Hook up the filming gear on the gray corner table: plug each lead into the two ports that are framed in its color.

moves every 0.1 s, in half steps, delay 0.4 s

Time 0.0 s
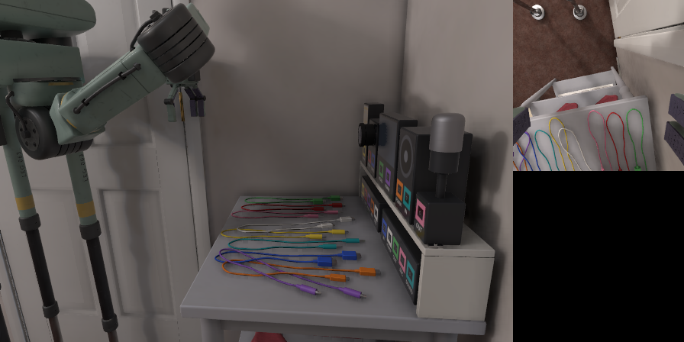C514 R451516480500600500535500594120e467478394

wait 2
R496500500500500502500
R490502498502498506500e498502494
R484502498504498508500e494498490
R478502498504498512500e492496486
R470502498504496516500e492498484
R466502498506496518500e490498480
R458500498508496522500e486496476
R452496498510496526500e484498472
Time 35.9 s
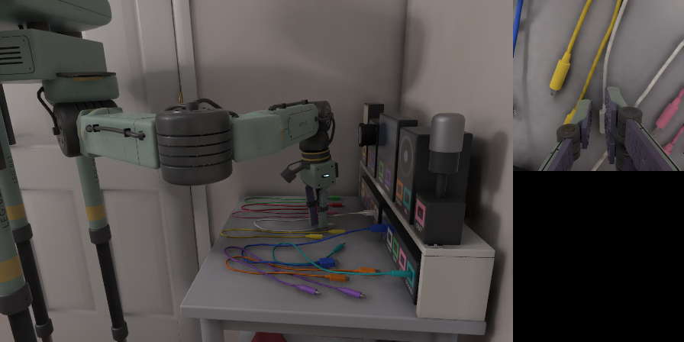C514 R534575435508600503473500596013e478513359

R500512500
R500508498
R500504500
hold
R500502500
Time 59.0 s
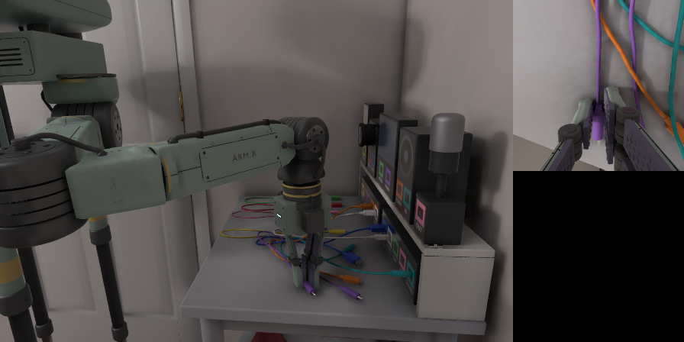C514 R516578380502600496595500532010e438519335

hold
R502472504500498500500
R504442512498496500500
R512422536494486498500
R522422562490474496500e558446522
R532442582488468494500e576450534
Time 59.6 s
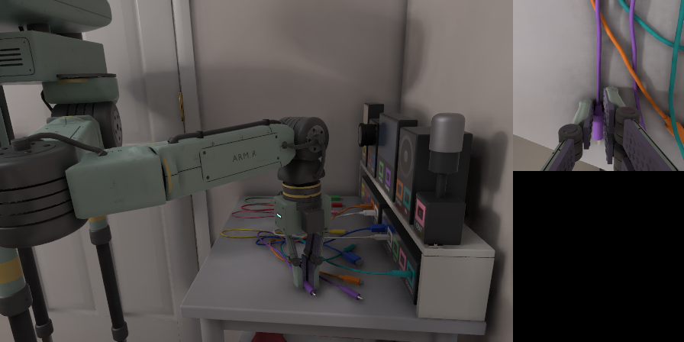C514 R516578380501600496595500532010e438519335

R539464596486464494500e584460542
R539482602486462492500e584472548
R539488604488462490500e580480552
R539490602490460488500e572486552
R539490602490458486500e568486556
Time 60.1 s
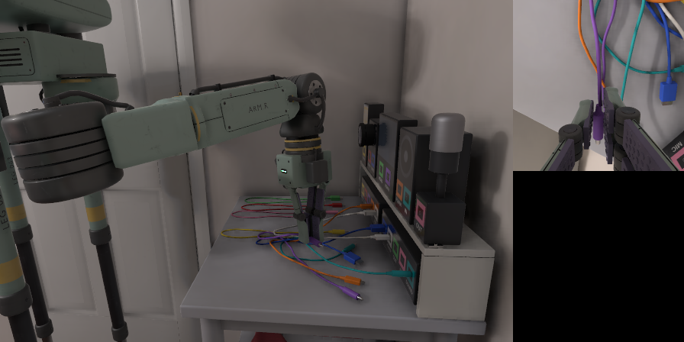C514 R521560392506599490588500548010e450508339

R541490602490456484500e562484558
R541488602490458484500e560484564
R539488600492460484500e554488564
R541490602494460484500e550488566
R545492604496462484500e546492566
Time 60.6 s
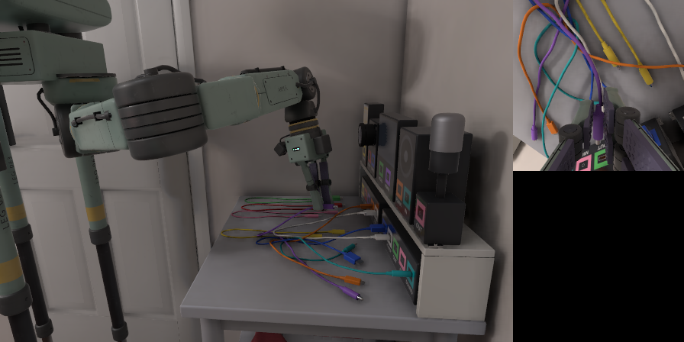C514 R531556420520596482565501576010e472502354

R549496598496464484500e542500564
R566518568498466486500e528516540
R584540534500472488500e518526524
R582536508500482492500
R564516494
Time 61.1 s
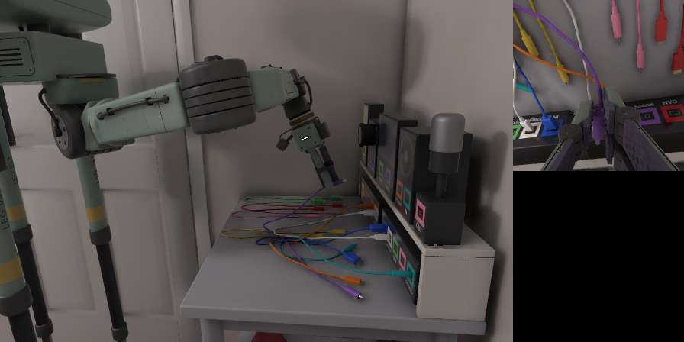C514 R543554448539591486532501595010e486499372

R534502492
R510498494
R502494496
R500490498
R500488500
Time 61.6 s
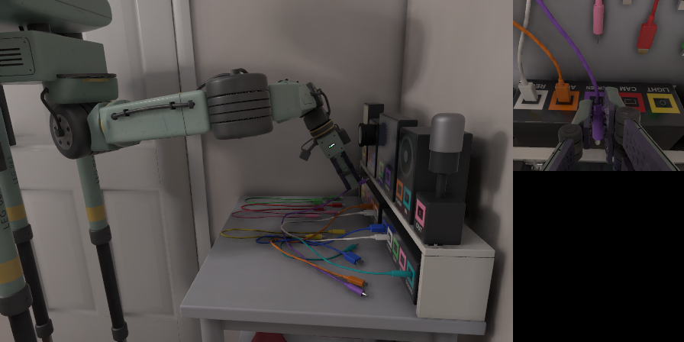C514 R561560457549587493512501599010e492503380

R500484500
R500478500
R502476498
hold
hold
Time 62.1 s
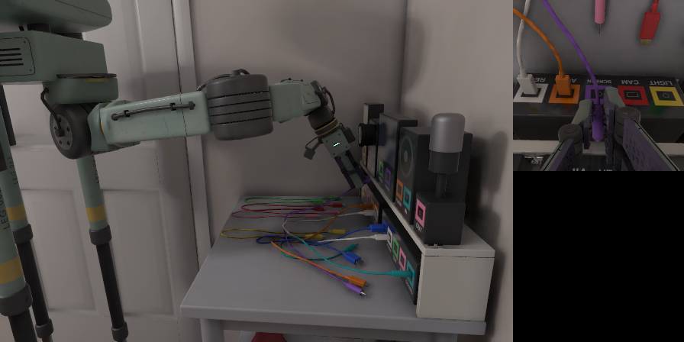C514 R562559457548587494512501599010e492503380

R502500500
R498504500
R478506502e494494490
R460508504
R466526504500500502500
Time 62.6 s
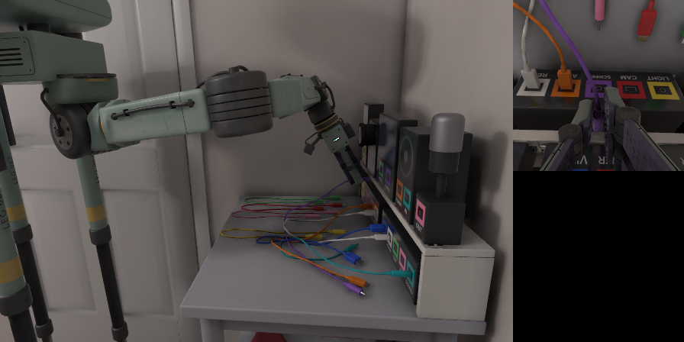C514 R562556457548587494512501599010e492502380

R484550502
R496566500500502502500
R500560500e504524504
R500536500
hold
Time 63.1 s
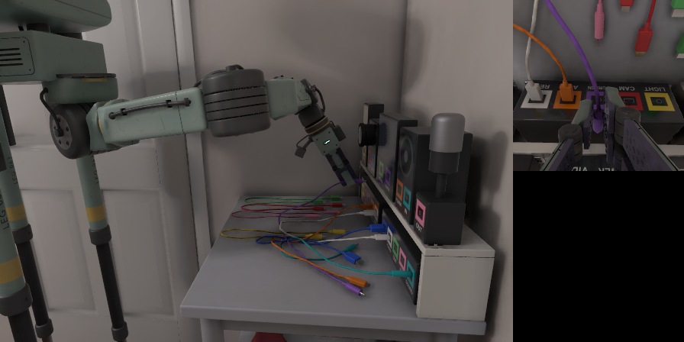C514 R556558457549587494512500599010e491502378

hold
hold
hold
R504500500502498502500
R508498500
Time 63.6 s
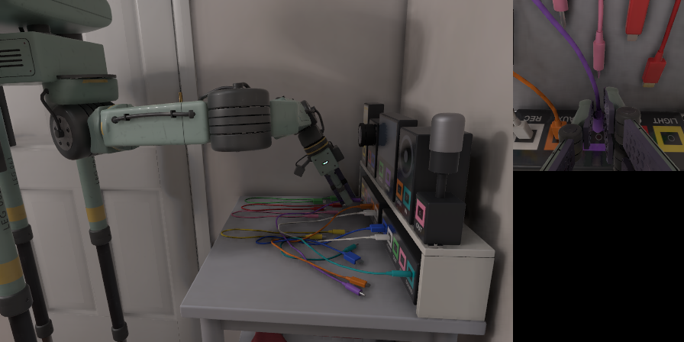C514 R556570457548587493513501599010e492508379

R512498500
R512500500
R510500500
R510500498
R510500498
R510500500
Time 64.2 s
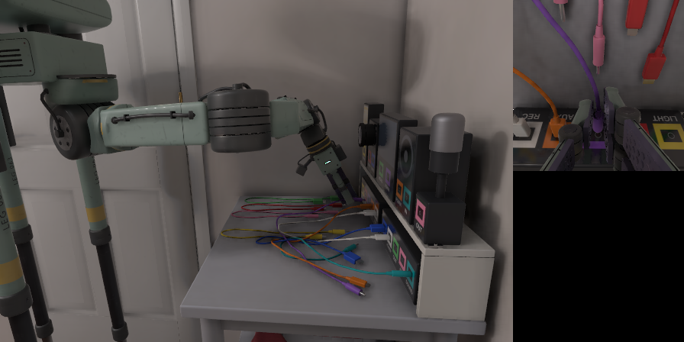C514 R558570457548588494512500599010e492508379

R512500500
R514500498
R516500496
R520502496
R522502496
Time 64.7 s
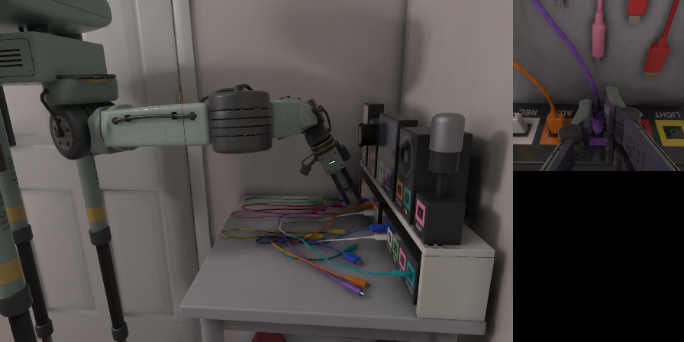C514 R560570457547588494512500599010e492509379

R524502496
R526500496
R526500496
R500500500500500498500
R500500500
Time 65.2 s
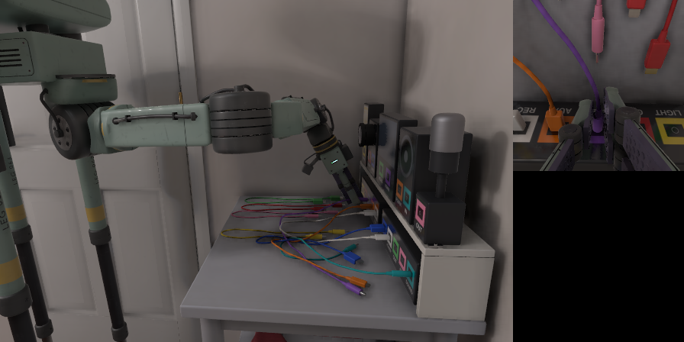C514 R561570457546588494512500599010e493509380

hold
hold
R502500500500500498500
hold
R502498498500500498517
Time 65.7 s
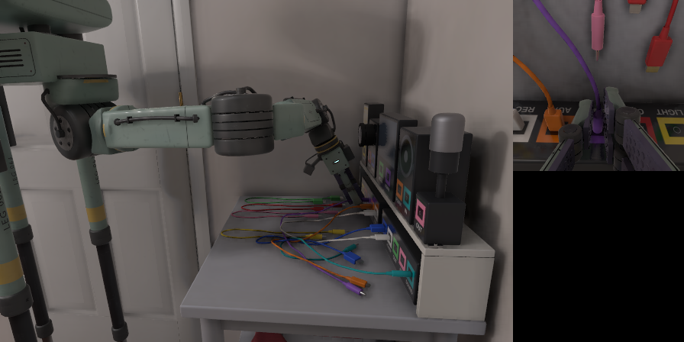C514 R562570457546589494512500599010e493510380

hold
hold
hold
hold
hold
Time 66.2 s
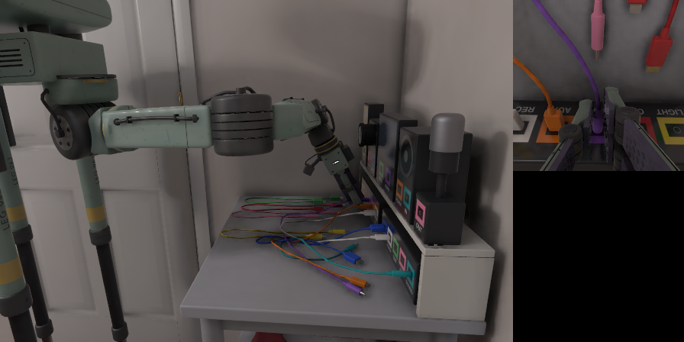C514 R562570457547588494512500599010e493510380

R490492502
R470472504502500502500
R452456506502500516500e496474496
R438452508504502542500e502474508
R432460510508504560500e508486518
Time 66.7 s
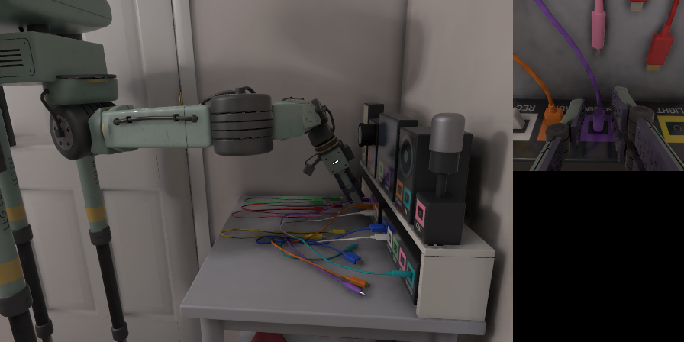C514 R562570457547588494512500599027e493510380

R440482508508502554500
R456500504506500536500
R478504502502500518500
hold
R498500502500500502500
